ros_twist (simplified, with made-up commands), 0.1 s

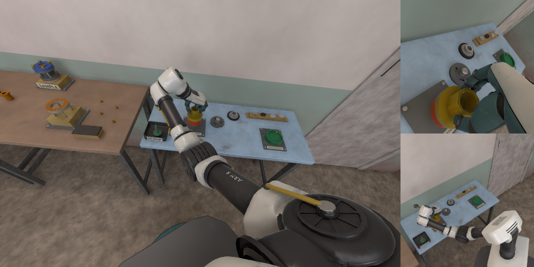R 597 -324 125, 0 0 -100, -16 -99 0, 38, tips 15 20 124, 24 72 126, 6 73 125, -10 42 56, -22 42 51. Base. Head -30 45. Camera 137 -43 656, 49 -35 -80, -49 -87 8

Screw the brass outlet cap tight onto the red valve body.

twist: {linear: {x: 0.000, y: 0.000, z: 0.000}, angular: {x: 0.01, y: 0.00, z: -0.33}}
gripper: {position: 0.023}
thumb: {thumb_x: 0.000, thumb_y: 0.000, thumb_z: 0.000}
index: {index_x: 0.000, index_y: 0.000, index_z: 0.000}
middle: {middle_x: 0.000, middle_y: 0.000, middle_z: 0.000}
ring: {ring_x: 0.000, ring_y: 0.000, ring_z: 0.000}
little: {little_x: 0.000, little_y: 0.000, little_z: 0.000}
cmd_vel: {linear: {x: 0.000, y: 0.000}, angular: {z: 0.00}}
head: {pan: 0.00, tilt: 0.00}
